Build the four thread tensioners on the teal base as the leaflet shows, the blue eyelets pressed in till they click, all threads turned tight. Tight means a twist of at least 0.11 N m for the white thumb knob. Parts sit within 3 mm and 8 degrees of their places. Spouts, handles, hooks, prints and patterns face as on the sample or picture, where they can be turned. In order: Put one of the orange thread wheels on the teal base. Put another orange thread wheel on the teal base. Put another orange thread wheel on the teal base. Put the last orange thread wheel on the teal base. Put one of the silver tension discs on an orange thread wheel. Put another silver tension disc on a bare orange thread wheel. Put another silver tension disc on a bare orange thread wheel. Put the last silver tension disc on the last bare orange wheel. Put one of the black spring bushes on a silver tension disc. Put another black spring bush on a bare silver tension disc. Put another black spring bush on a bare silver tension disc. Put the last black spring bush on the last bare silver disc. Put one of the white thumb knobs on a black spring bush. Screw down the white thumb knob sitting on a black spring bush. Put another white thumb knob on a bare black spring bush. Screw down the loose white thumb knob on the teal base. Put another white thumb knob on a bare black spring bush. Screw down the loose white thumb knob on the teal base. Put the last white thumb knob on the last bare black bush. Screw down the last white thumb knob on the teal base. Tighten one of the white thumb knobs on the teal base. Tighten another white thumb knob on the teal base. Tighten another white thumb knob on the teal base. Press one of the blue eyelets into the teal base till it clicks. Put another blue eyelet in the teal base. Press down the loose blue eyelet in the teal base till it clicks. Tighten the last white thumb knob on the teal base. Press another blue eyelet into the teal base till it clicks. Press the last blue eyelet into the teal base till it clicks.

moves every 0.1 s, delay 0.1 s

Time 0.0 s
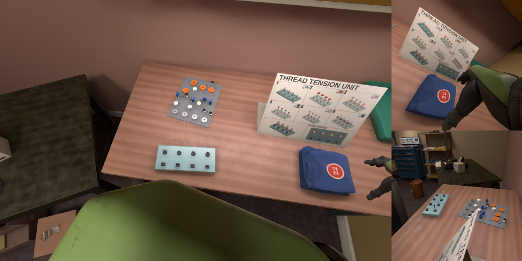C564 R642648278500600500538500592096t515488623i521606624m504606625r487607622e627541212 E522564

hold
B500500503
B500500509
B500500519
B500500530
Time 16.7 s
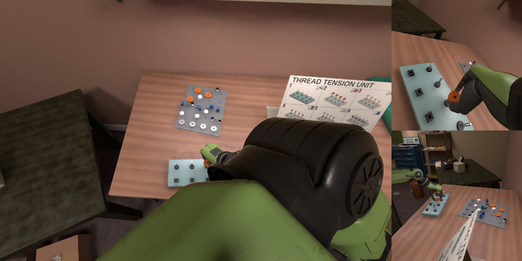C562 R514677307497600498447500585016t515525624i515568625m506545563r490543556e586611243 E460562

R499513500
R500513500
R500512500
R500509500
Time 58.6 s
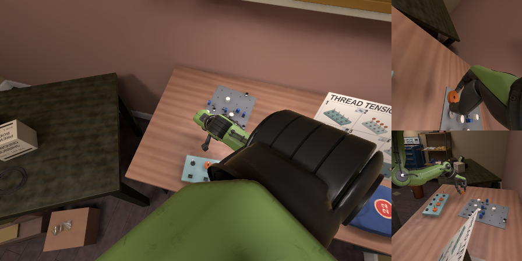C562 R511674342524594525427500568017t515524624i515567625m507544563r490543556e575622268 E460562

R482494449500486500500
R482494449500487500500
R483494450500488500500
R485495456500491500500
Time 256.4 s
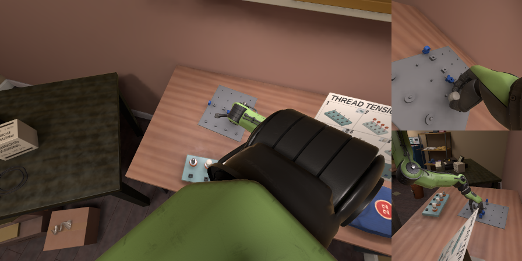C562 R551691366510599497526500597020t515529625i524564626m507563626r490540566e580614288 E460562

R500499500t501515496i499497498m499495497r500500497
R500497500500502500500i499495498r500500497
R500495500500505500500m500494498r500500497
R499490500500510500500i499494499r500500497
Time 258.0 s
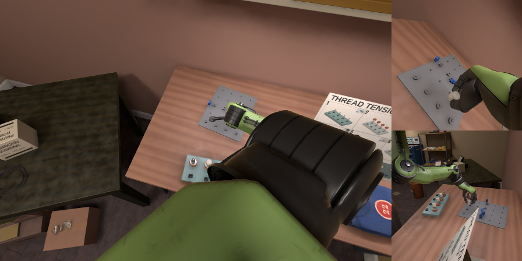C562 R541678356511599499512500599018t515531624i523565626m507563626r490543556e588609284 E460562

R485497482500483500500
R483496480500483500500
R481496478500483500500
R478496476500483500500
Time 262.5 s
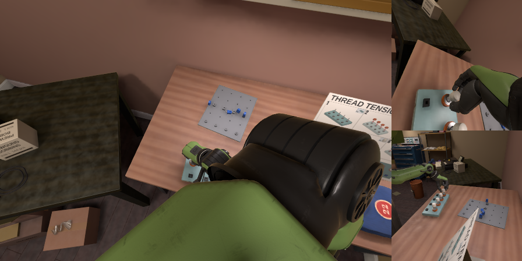C562 R500677310507599507430500572028t514526625i524569626m507569626r490543555e565622238 E460562

Ri499499500r500499505
R500500501499502501500r500499506
R499500502497506503500r500499505
R499500502496509505500r500499504
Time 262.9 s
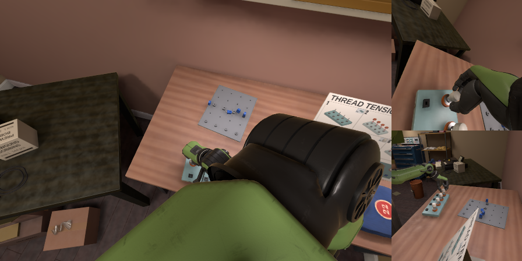C562 R500677310506600505434500575027t514526625i524568626m507569626r490541564e566623239 E460562

R500500502496510505500
R499500499497507504500
R495501496499502502500
R494502491500498501500
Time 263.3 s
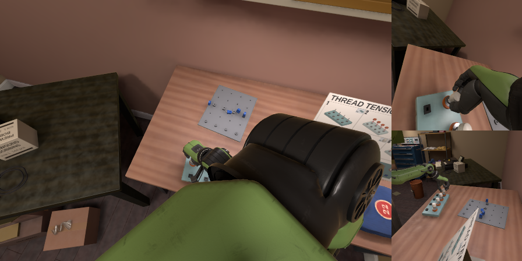C562 R498677309500600500441500581027t514526625i523568626m507569626r490540566e565623238 E460562

R496501487500497500500
R506500494500500500500
R522500509500505500500m500498499
R522500520499507500500
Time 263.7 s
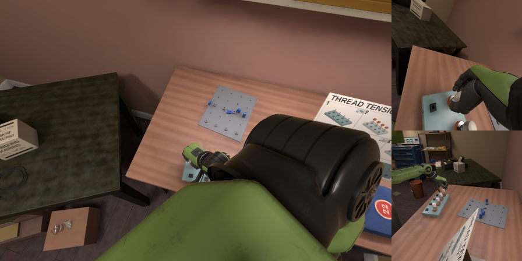C562 R502677309499600501442499581031t514526625i524570626m507573627r490540566e570621239 E460562

R507501523499505499500m499493498
R488501513500500499500i499495499m499499500
R472500493500494500500i500499499
R476499479500493500500m500501500
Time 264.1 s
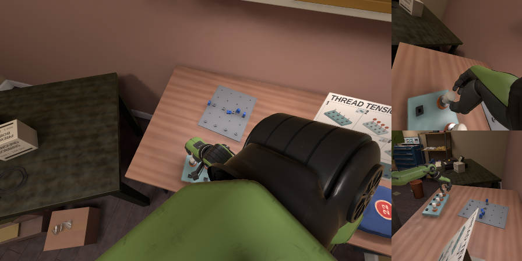C562 R497678311500600500442501581031t509521625i523567625m506568625r490540566e564624240 E460562

R494498477t507504500i500501500
R515500489500500500500t504504500
R529501508500505500500t501501499
R524501521500507500500
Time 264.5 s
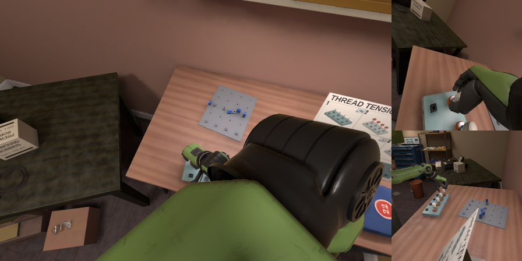C562 R500677308500600501440500580030t516525625i524568625m507573626r490540566e565622236 E460562

R507501523500505500500t499500500m499494499
R487500512500501500500i499495499m500499499
R471499492500495499500i500499500m501500500
R476499479500492499500m500501500
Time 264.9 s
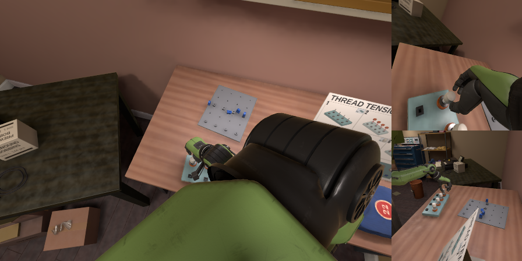C562 R498677312500600500442501582032t509521625i523568625m506568625r490540566e564624241 E460562

R494499478t506505499
R515500489500501500500t503503499
R529500508500506501500
R524501520500507500500
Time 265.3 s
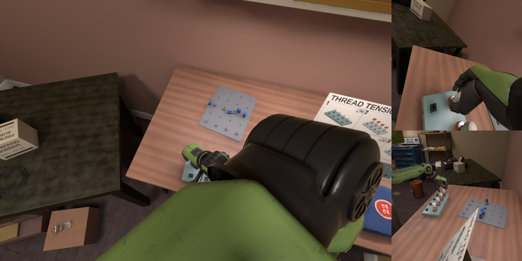C562 R501677309500600501442499581031t515526624i524571626m506573626r490540566e569621239 E460562

R507502523500505500500m500494499
R486500512500501500500i499495499m500498500
R471499492500494499500i500499500
R476499479500492499500t500500501
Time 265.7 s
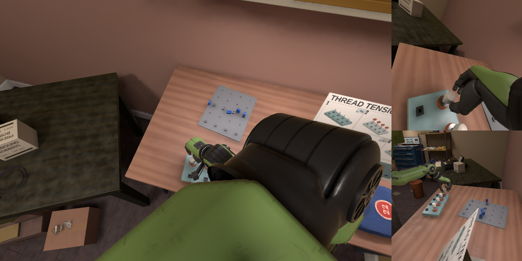C562 R497677311500600500442501581032t511521624i524568625m506568625r490540566e564624240 E460562

R494498478t505505500m500501500
R515500489500501500500
R529501508500505501500
R524501520500507500500m500497499
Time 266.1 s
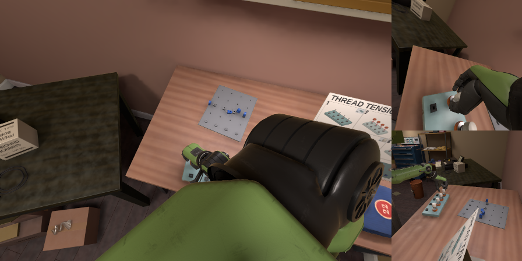C562 R500677308500600500440500580030t515526624i524568626m507573626r490540566e565622236 E460562

R507501523499506500500m500494498
R486500512500501500500i499495499m500498500
R471500492500494499500
R476500479500492499500m500501500
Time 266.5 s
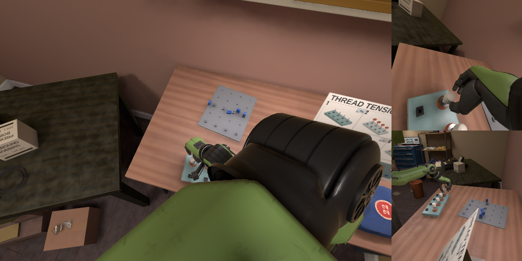C562 R498677311500600499442501582032t510521624i524568625m506568625r490540566e564624241 E460562

R494498478i500501500
R516500489500501500500
R529500508500505501500
R524501521500507500500m499497500
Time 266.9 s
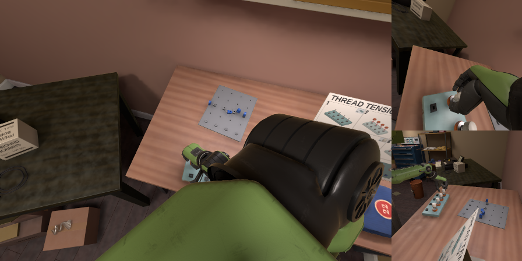C562 R501677309500600501442499581032t515525624i525571626m507573626r490540566e569621239 E460562

R507502523499505500500i499497500m499494499
R486500512500501500500i499495499m500498500
R471499492500494500500
R476499479500492499500i500500499
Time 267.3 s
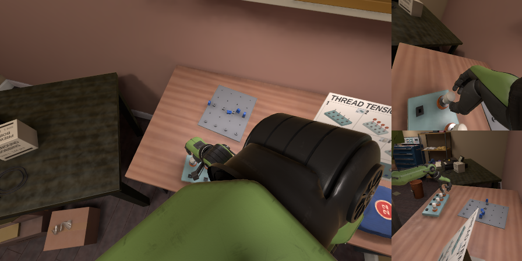C562 R498677312500600500442500581032t510521624i524567625m506568625r490540566e564624240 E460562

R494499478i500501500m500501500
R515500489500501500500
R529500508500505501500
R524501521500507500500m499497499
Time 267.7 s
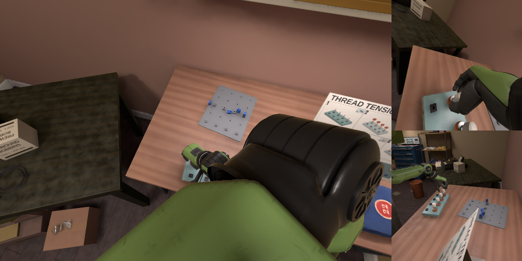C562 R501677309500600501442499581032t515525624i524571625m507573626r490540566e569621239 E460562

R507502523499506500500m499494499
R487501512500501500500i499495500m500498500
R471499492500494500500i500499500
R476499480500492499500m500501500
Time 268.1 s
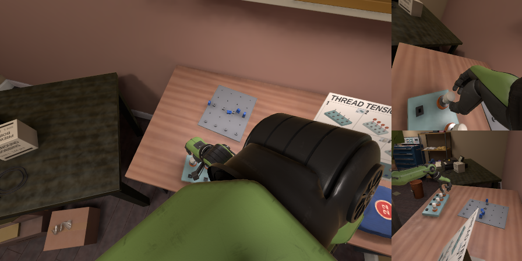C562 R498677312500600500442500582032t510521624i524568625m506568625r490540566e564624240 E460562

R496498480
R516500490500501500500
R526501506500505501500t500501500
R519501517500506500500m500497499
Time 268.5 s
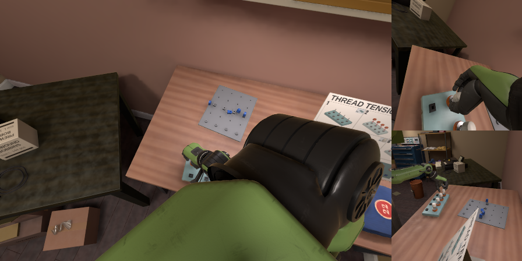C562 R501677309500600501442499581031t515525624i524570626m506572626r490540566e569621239 E460562

R504501520499504500500m500495499
R487500512500501500500i499495500m500499500
R476500495500496500500i500499500
R481500483500494500500
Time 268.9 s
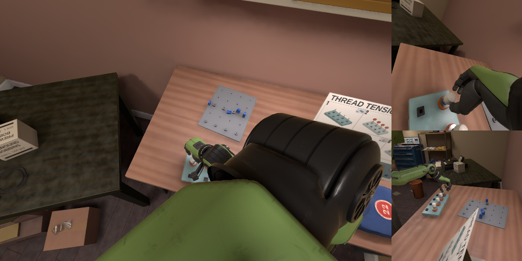C562 R498677312500600500442500582032t510521625i524568626m506568625r490540566e564624241 E460562

R497499481501496500500t506505500
R514500489500500500500t503504500
R524500505500504500500t501501500
R519501516500505500500
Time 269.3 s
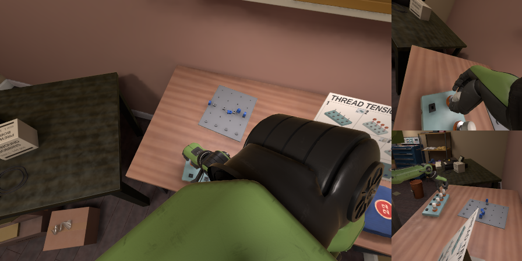C562 R501677309500600501442499581030t516526625i525570626m507572626r490540566e569621239 E460562

R503501520499505500500m500495499
R487500512499501500500i498496499
R476499496500496500500t499500500i499499500m500499500
R478499488500494500500t501501500m500501500
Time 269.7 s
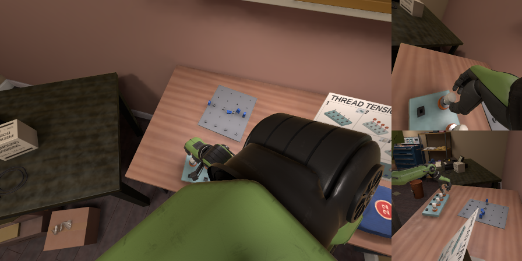C562 R498677312500600500442500582032t509521625i523568625m507568625r490540566e564624241 E460562

R487499493t507505500m500501500
Rt505507499
Rt503505499
Rt501502500
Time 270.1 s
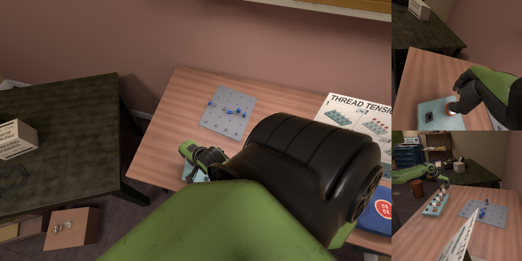C562 R495677311500600500440500580028t516525624i523568625m507569625r490540566e561625239 E460562

Rt499502500
R500500498
R506500491500499500500
R513500487t499501499
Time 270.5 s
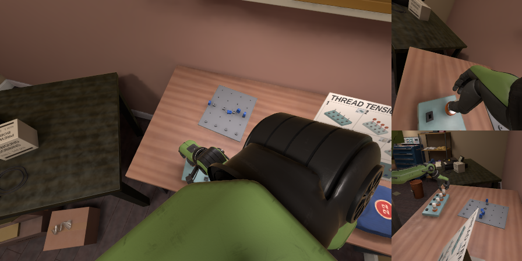C562 R496677309500600500440500580027t516527624i523568625m507569625r490540566e562624237 E460562

R521500497500502500500t499499500
R523500511500505500500
R511501519499505500500m499495499
R496502519499503500500
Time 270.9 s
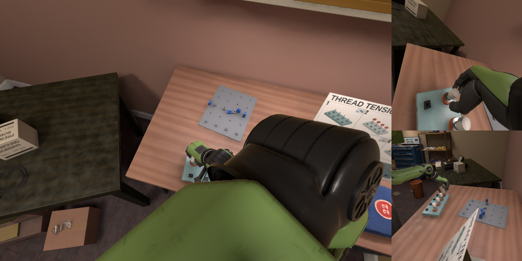C562 R503677311500600500444500583029t515526624i524571626m506569626r490540566e571621242 E460562

R482500505500498500500
R477499489500494500500
R488498481500495500500
R504498483t506506500
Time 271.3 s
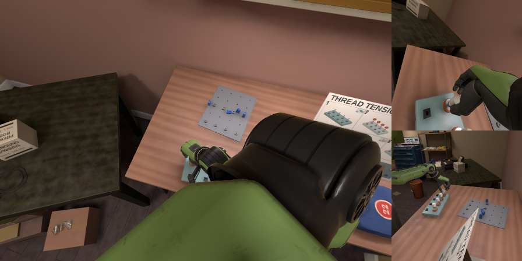C562 R496677309500600500440500580030t514524625i523568626m506568626r490540566e563624238 E460562

R519501497500502500500t502502500
R524501512500505501500
R513501519499505500500t499499500
R496501518499503500500m500498499
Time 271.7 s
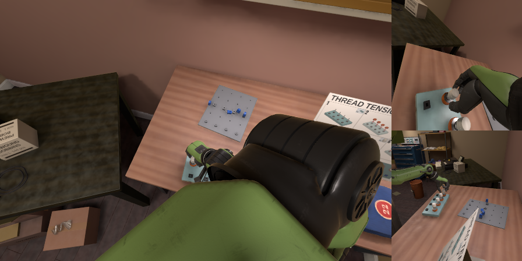C562 R503677310500600500443500582030t516526625i524572626m506569626r490540566e570621239 E460562

R480500504500498500500
R476499489500494500500
R490499488t504503500
R506499494501499500500t506507499
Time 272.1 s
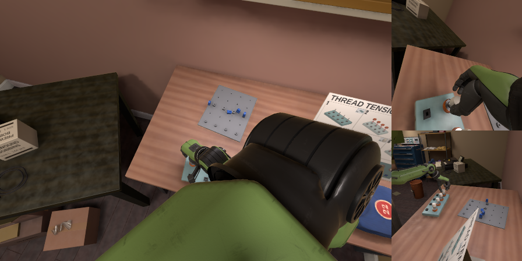C562 R497677310500600500440500580031t513522625i523568626m506568625r490540566e563624239 E460562

R510500499502496497500
R506500502504490494500t501501500
R501500501506487493500t500499500
R498500498507486493500t499499500
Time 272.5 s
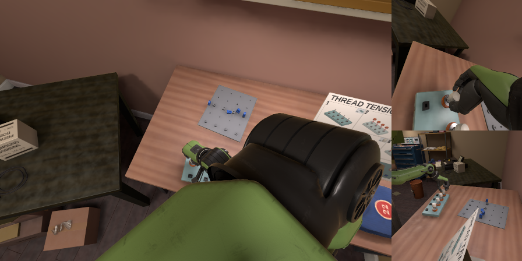C562 R499677310506600505433500574027t516526624i523568626m506568625r490540566e565623239 E460562

R498500497507486494500
R499500498508486494500
R500500498508486494500
R499501498508487494500
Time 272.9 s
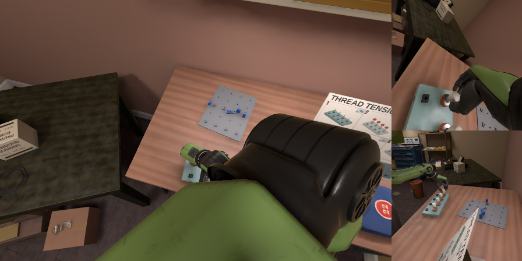C562 R499677310514597521417500556028t515525624i523568626m506568625r490540566e563622236 E460562

R499501498509487495500
R499501497510487495500
R500501497510488495500
R500500498510489496500
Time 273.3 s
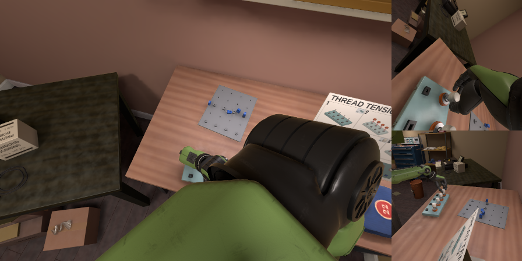C562 R499677310516592535409500541028t515525624i523568626m506568625r490540566e563621233 E460562

R500500499506493498500
R500500499502498499500
hold
hold
Rt500504500i500495500m500496500
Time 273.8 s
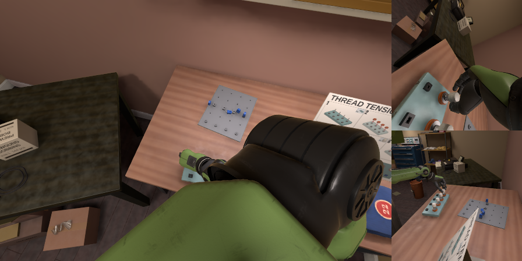C562 R499677310515589543406500533028t515525624i523568626m506568625r490540566e563620230 E460562

Rt500505500
Ri500494500m500495500
Rt500499500i500494500m500495500
Ri500499500m500495500
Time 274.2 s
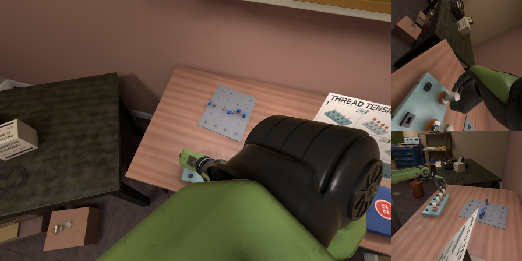C562 R499677310515589543406500534020t515528625i524563626m506563625r490540566e563620230 E460562

Rt501507499i500496499m500498499
Rt502519495i499492497m500495497r500500498
Rt503528490i498487495m499491495r500500497
Rt503529489i498486495m499489495
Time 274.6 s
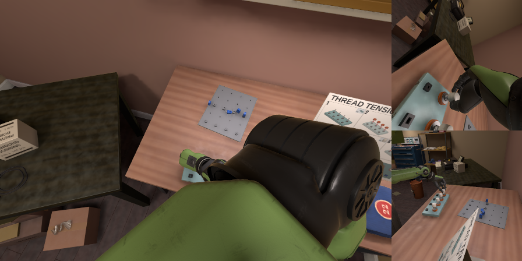C562 R499677310515589543406500534018t515529624i524562626m506562625r490540564e563620230 E460562

Ri497485494m499487494r500500497
Rr500500497
hold
R499500500499501500500t503528489i498485495m500488495r500500497
R499500501496505502500
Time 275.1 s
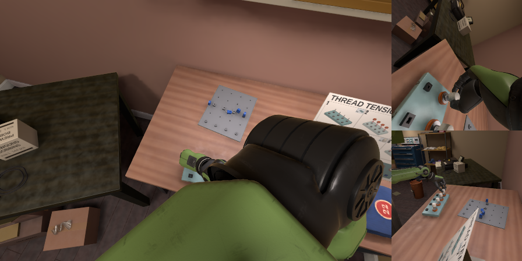C562 R499677310515589542406500534016t515530624i523562625m505561625r490540560e563620230 E460562

R500499502492509504500
R500499503490511504500r500501498
R500500503490512504500
R500499503491513505500
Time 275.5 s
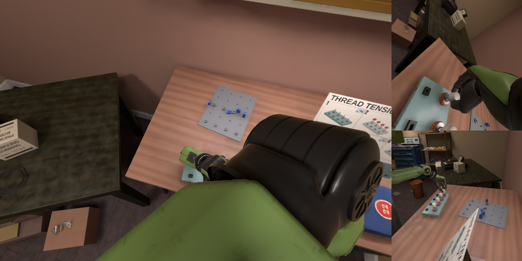C562 R499677310515595528412500548016t513530624i524561625m506561625r490541557e563622234 E460562

R500499503492513506500t506528489r500501499
R501500503492513506500
R501499502492513506500
R501499502493513506500
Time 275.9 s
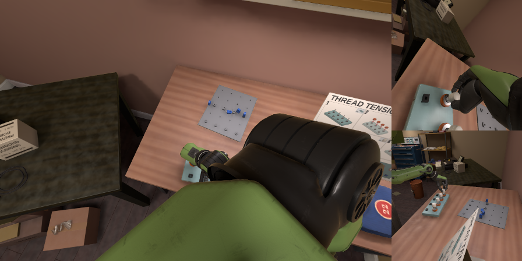C562 R499677310511598513423500564016t512530624i524560625m506561624r490542556e564623237 E460562

R501500502493514506500t509528489r499501500
R501500502493514507500
R501500502494514507500
R501500502494513507500
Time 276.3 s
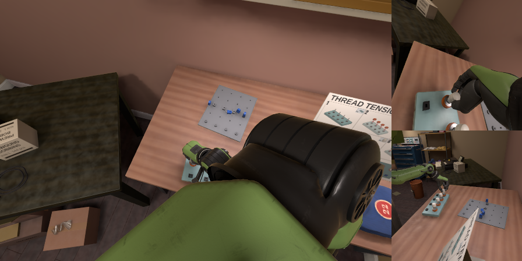C562 R499677310503600502438500578015t511530624i524560625m506561624r489543556e566623240 E460562

R501500502494514508500
R502500501495514508500t512528489
R502500501495513509500
R502501501495513509500
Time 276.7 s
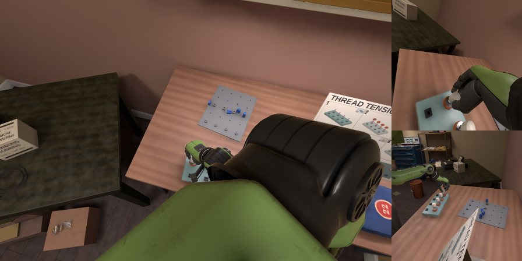C562 R500677310492600496452500588015t510531624i525560625m506561625r489543556e568622240 E460562

R502501501495513509500t514529489
R502501501496513510500
R502501501496512510500
R502501501498507506500t515529488i496486494
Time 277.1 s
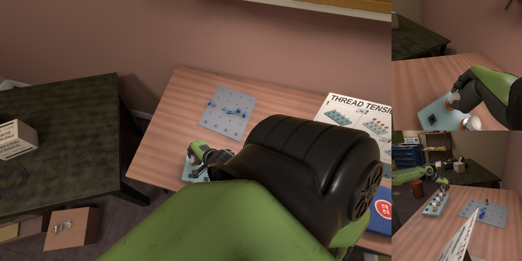C562 R500677310475597493472500596015t510531624i525560625m506562625r489543556e573619241 E460562

R501501501499503502500
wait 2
Rt512521493i498488496m500490496
Rt504507499i499496499m500496499
Rt500499500i500501500m500501500
Rt500498500i500502500m500502500
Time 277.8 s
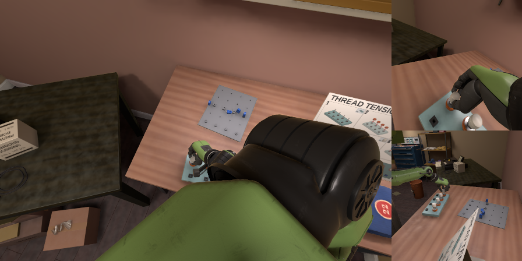C562 R500677310473596493474500597018t510530624i524562626m506563625r489543556e573619241 E460562

R500501500500500500500t501497500i500503500m500503500
Rt501497500i500504500m500504500
Rt503494500i499507499m500507500r500498504
Rt503496500m500504500r500499505
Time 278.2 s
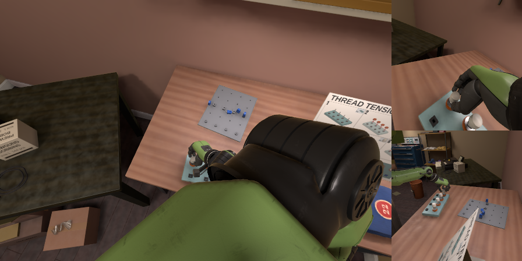C562 R500677310473596493474500597027t512526624i524567626m506568625r489542557e573619240 E460562

Rt503498500i500503500r501499505
Rr501499505
Rr500499505
hold
